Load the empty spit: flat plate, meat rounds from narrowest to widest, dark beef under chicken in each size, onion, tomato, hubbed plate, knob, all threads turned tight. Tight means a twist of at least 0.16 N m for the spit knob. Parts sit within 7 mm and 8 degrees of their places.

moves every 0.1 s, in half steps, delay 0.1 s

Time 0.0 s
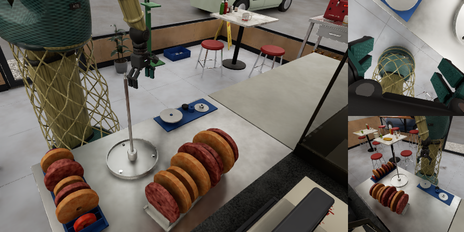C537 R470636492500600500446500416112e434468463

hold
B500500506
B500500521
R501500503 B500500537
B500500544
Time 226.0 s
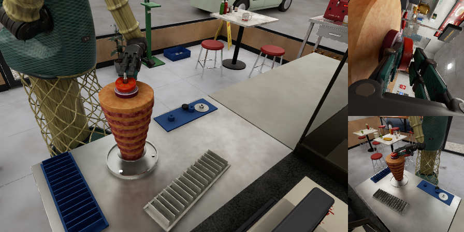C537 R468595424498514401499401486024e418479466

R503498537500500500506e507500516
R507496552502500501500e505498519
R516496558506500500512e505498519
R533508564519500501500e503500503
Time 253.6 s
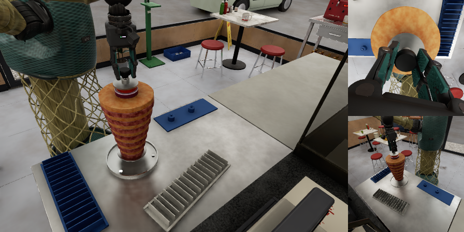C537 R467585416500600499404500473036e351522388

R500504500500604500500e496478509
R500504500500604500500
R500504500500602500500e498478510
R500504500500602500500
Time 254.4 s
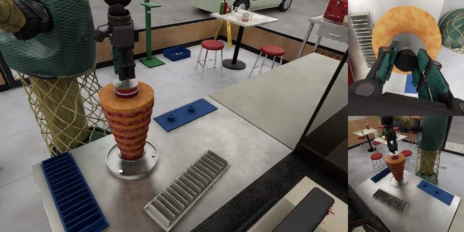C537 R467586416500600500457500590036e350512393

R501506503500526500500e516388579
R501506503499526502500e524378597
R501506503499526502500e532390600
R500506500499526502500e537406598
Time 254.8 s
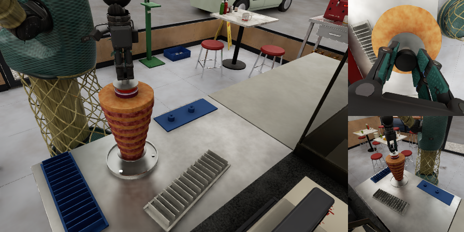C537 R467586417501600500475500597036e353492407

R500504500499524502500e539420593
R500504500499516502500e530452561
hold
hold
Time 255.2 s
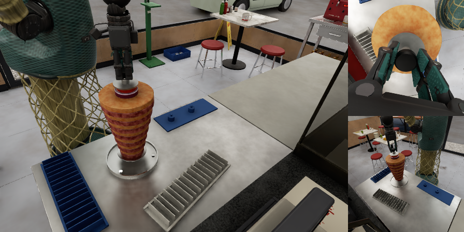C537 R467585417501600500490500599036e358476425

R501500498500500500500
hold
hold
hold
R500500500500500500500
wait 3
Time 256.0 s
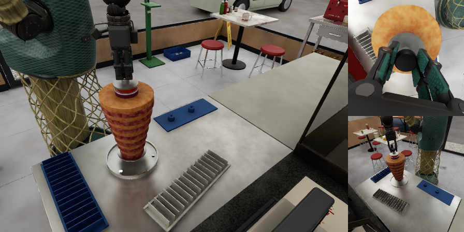C537 R467585417501600500490500600036e358475425

hold
R500500500500500500500
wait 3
R500500500500500500512
hold
hold
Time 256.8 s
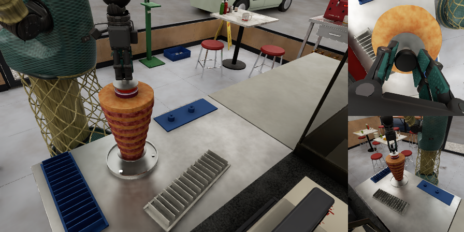C537 R467586416501600500491500600047e359475426

hold
R501500503499484502500
R501502503499444502500e492526467
R500504500500412500500e479546443
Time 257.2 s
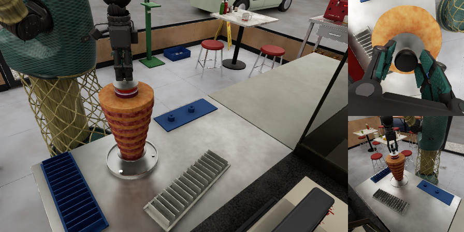C537 R467586417500600500480500598048e359476425

R499502497500400500500e477552437
R498500499500398500500
R501500503500398500500e484552449
R502500505500398500500
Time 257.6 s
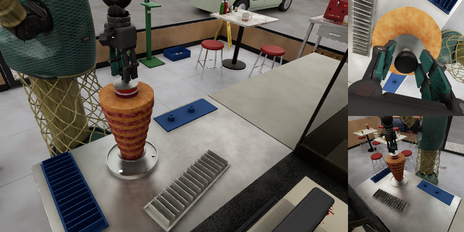C537 R467586416500600500418500557048e354486413

R500500500500398500500e487550456
R498500499500398500500
R500500500500398500500e490546464
R501500503500396500500
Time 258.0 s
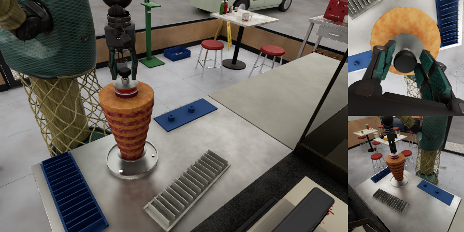C537 R467586416500600500402500482048e352497403

R501500503500398500500e495542470
R501498503500398500500
R499500502500398500500e497538475
R499500502500398500500
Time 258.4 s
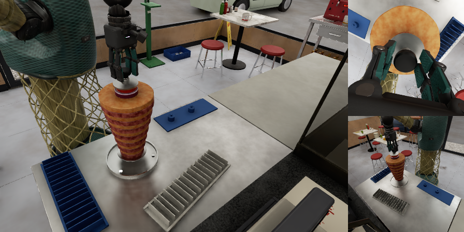C537 R467586416500600499443500418048e351506397

R499500502500398500500e497536480
R501498503500398500500
R501500503500396500500
R500500500500398500500e500530483
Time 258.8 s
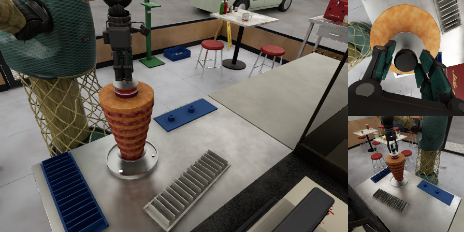C537 R467586416500600500509500400048e350513392

R499500502500398500500
R500500500500398500500e500528485
R501500503500398500500
R501500503500398500500
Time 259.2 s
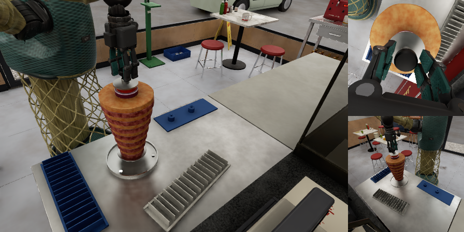C537 R467586416500600499577499436048e350519389

R499500502500398500500e500526489
R499500502500398500500
R500500500500398500500
R502498501500396500500e502522490
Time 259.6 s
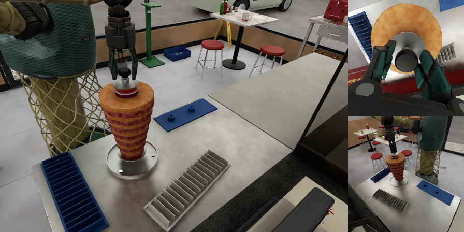C537 R467586416500600499598500518048e351524387

R501500503500396500500
R499500502500398500500
R499500502502398501500e501520492
R499498502500398500500
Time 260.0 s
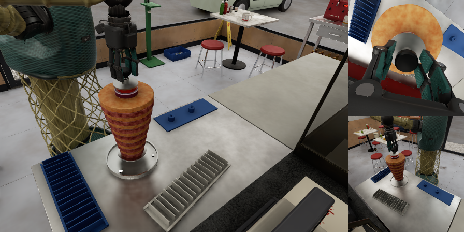C537 R467586416500600499556501583048e351528385

R500500500500398500500
R501498503500410500500e500516494
R501500503500450500500
hold
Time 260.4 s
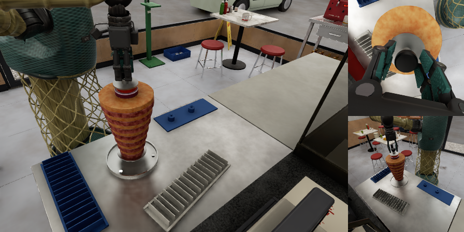C537 R467586416500600500490500599048e351532384

hold
R499498502500500500484
hold
hold
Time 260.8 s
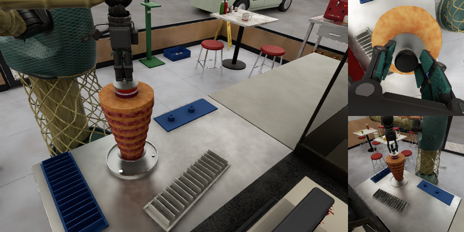C537 R467586416500600500488500599048e352532384

hold
R500500500500514500500
R500500500500554500493
R500500500500588500504
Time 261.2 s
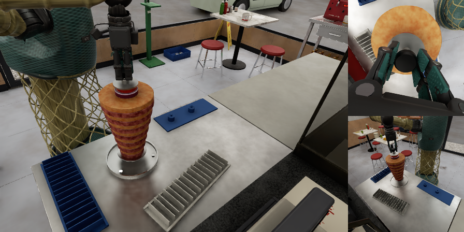C537 R467586417500600500491500600037e351532384

R500500500500600500500e498488506
R500500500500604500500
R500500500500604500500e498484506
R501500498500604500500
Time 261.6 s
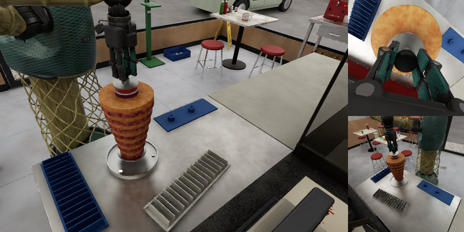C537 R467586417500600500559500581037e351529385

R501500498500604500500e499480508
R501500498500604500500
R501500498500604500500e499482508
R500500500500604500500
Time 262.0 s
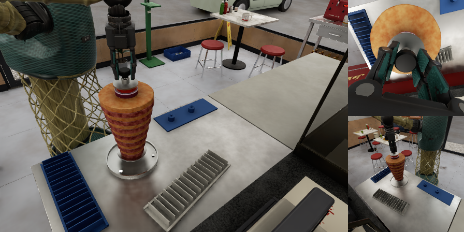C537 R467586417500600500600500505037e350524387

R498500499500604500500e501482509
R498500499499602502500
R498500499501602503500
R498500499502604501500e499476513
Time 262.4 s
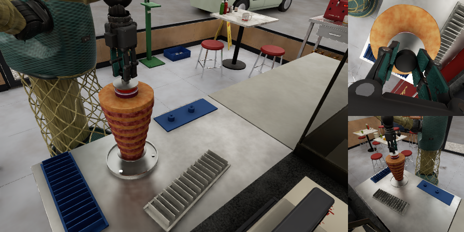C537 R467586417500600500580499441037e350520389

R500500500502604501500
R498500499501604503500e501474513
R498500499501604503500
R500500500501604503500e502472516
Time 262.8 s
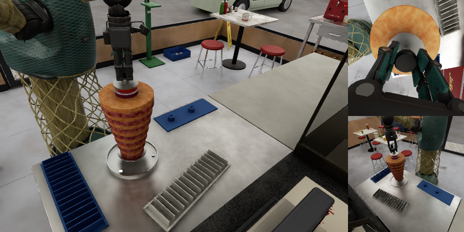C537 R467586416501600500505500400037e350514392

R500500500502604501500
R500500500500602500500e501468520
R500500500500602500500
R500502500502602501500e504464523
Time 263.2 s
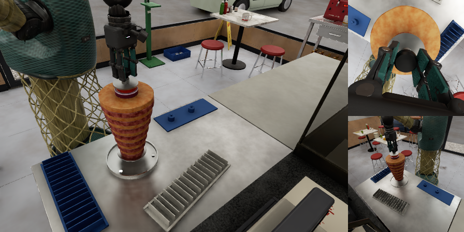C537 R467586416500600500432500427037e351507396

R500502500500602500500e503464525
R500502500500602500500
R500502500500604500500e508458533
R500502500500602500500
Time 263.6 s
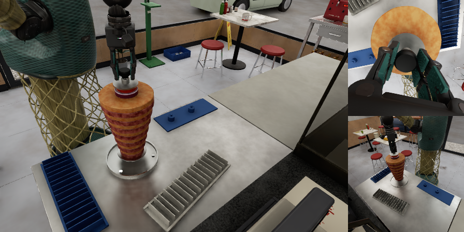C537 R467586416501600500400501496037e352498402

R500502500500602500500e513454539
R500502500499604502500e516454543
R500502500499604502500
R500502500499600502500e520450553
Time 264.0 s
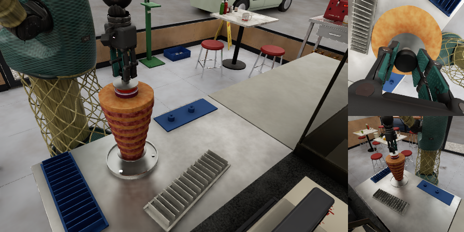C537 R467586416501600500420501561037e354488411

R500502500501594503500
R500502500502586501500
R501502498499556502500
R501502498499522502500
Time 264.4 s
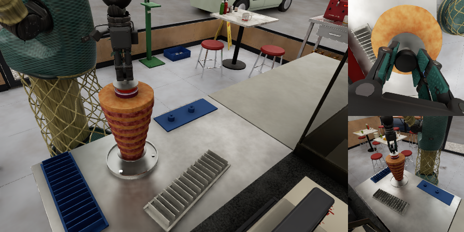C537 R467586417501600500486500599037e358477423

hold
hold
R500500500500500500500
hold
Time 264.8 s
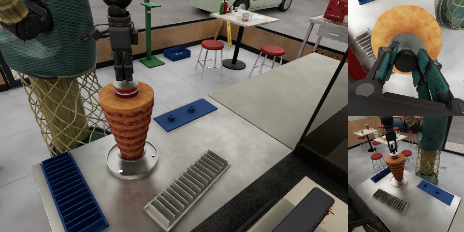C537 R467586417500600500491500600037e359475426

hold
hold
R500500500500500500500
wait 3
R500500500500500500511
hold
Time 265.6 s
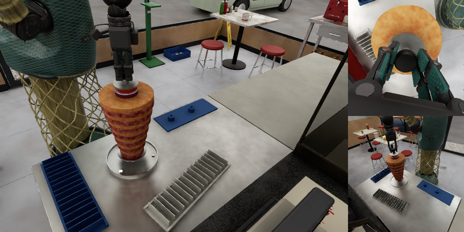C537 R467586417500600500491500600037e359475426

hold
hold
R501498503500494500500
R501500503500458500500
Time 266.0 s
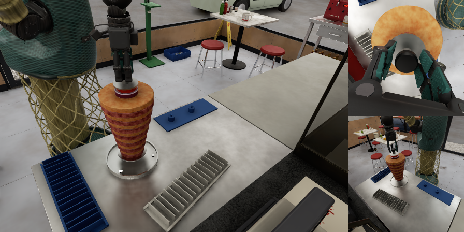C537 R467586416500600500492500600048e359475426

R500500500500420500500e479540449
R499502497500404500500e475552437
R499502497500400500500
R501500503500398500500e482552446
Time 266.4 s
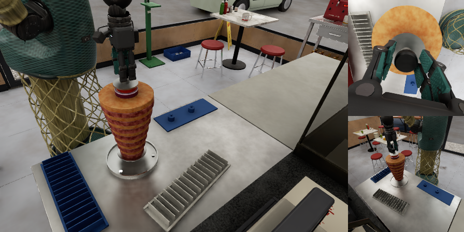C537 R467586416500600500444501583048e356482417

R502498505500396500500
R499500502500396500500e486552454
R500500500500398500500
R500500500502398501500e491548462
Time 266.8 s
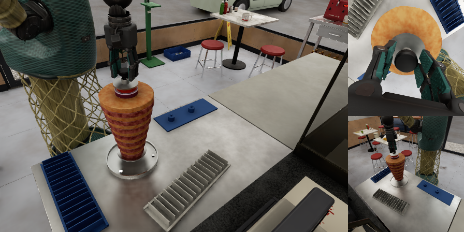C537 R467586416500600499404500528048e353493406

R501500503500398500500
R501500503500400500500e493544467
R499500504500398500500
R500500500500396500500e495538474
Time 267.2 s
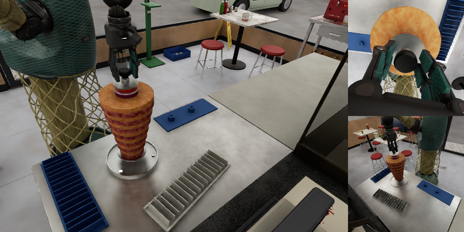C537 R467586416500600500412500452048e351503399

R500500500500398500500
R499500502500398500500e495534479
R501498503500398500500
R501500503500398500500e498532482
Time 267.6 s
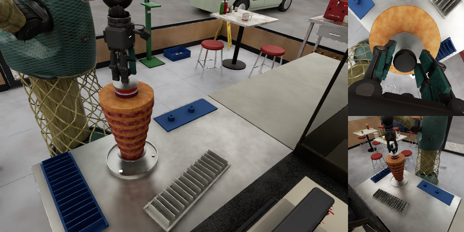C537 R467587416500600500481500402048e350511394

R501500503501398498500
R499500502500398500500e500530485
R499498502500398500500
R499500502500396500500
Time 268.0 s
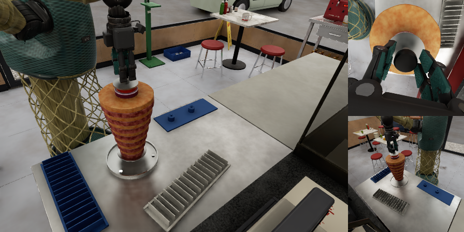C537 R467587416500600500548500412048e350517390

R502500501500398500500e501526487
R499500502500398500500
R500500500500398500500
R500500500500398500500e502522490
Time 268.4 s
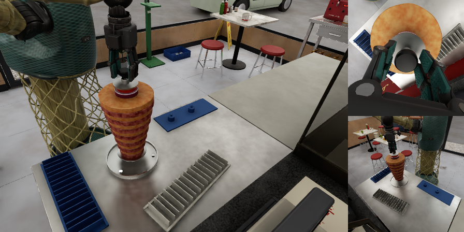C537 R467587416500600500598500481048e350523388

R501498503501396498500
R501500503501396498500
R499500502500398500500e501520492
R499500502500398500500
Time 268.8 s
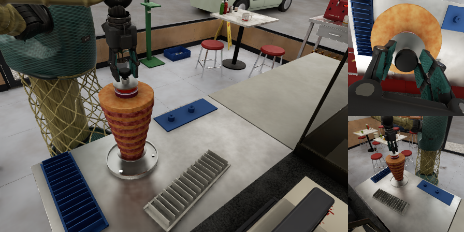C537 R467586416500600500582500557048e351527386

R502500501500398500500
R501498503500398500500e503518493
R499500502500402500500
R499500502500432500500
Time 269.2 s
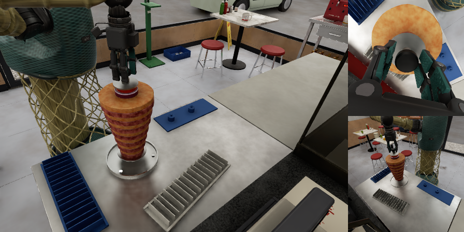C537 R467586416500600500518500598048e351531384

hold
R501498503500496500500
R501498503500500500485
R500498500
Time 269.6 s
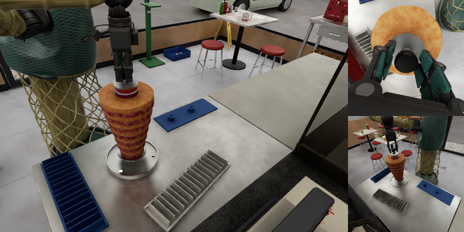C537 R467587416500600500488500599048e352532384

hold
hold
R500500500500504500500
R500500500500536500493
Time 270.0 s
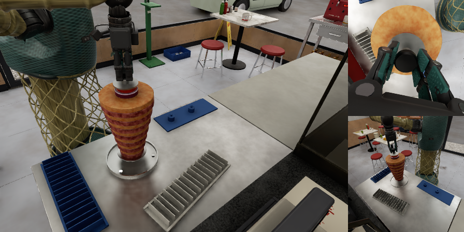C537 R467587416500600500488500599037e352532384

R500500500500576500504e497492503
R500500500500598500500
R500500500500604500500e496486505
R500500500500604500500
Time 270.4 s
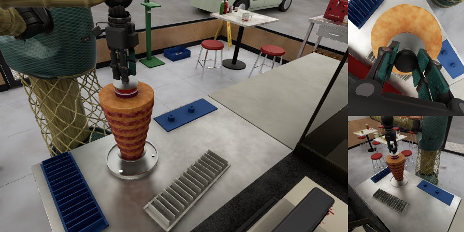C537 R467587417500600500544500590037e351530385

R500500500500604500500e498484506
R500500500499604502500
R500500500499602502500e499482508
R500500500500602500500
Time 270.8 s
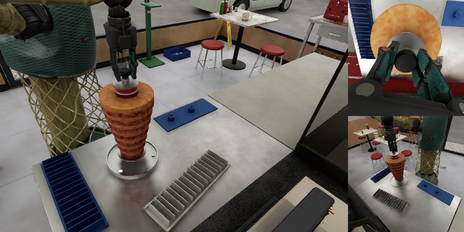C537 R467587417500600500595500532037e351526386

R500500500499604502500e499480508
R500500500499604502500
R500500500499602502500
R500500500501602503500e500478511
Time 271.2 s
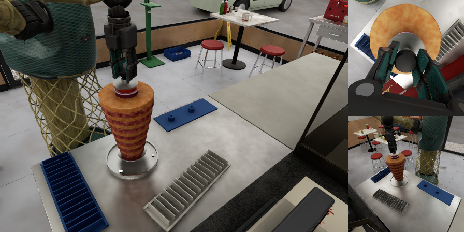C537 R467587417501600500590499455037e350522388

R500500500502604501500
R500500500502604501500e501474513
R500500500501604503500e501474513
R500500500501602503500
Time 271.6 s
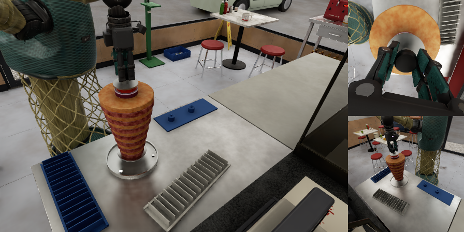C537 R467587416501600499531499405037e350516391

R500500500502602501500e500472515
R500500500502604501500
R500500500502604501500e502470518
R500500500502602501500
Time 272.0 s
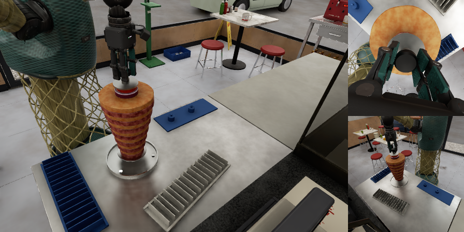C537 R467587416500600499455499411037e351509395

R500500500500602500500e502468522
R500500500500602500500
R500500500500604500500e504462527
R500500500500604500500
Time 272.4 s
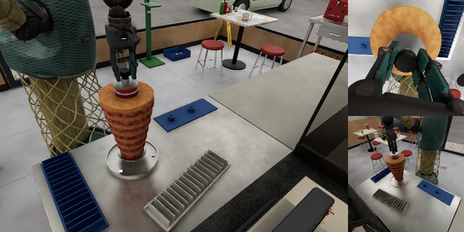C537 R467587416500600500405500469037e351502400

R500500500500602500500e508456535
R500500500500602500500e510456536
R500500500500602500500e512452541
R500502500499602502500e516450547
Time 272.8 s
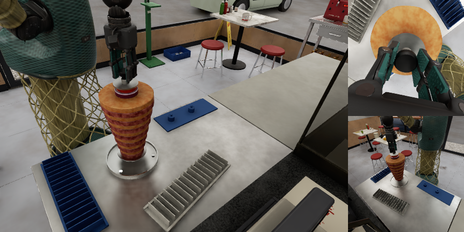C537 R467587416500600500407500537037e353492407

R500502500499602502500e520450553
R500502500499598502500e522452554
R500502500499590502500
R501500498499570502500
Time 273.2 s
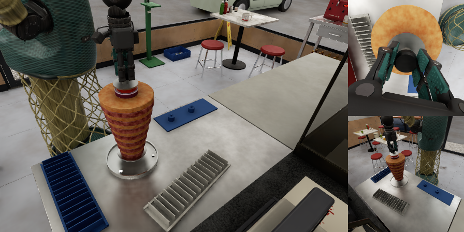C537 R467587417501600500467500594037e356481418

R501500498499534502500
hold
R501500498500500500500
hold
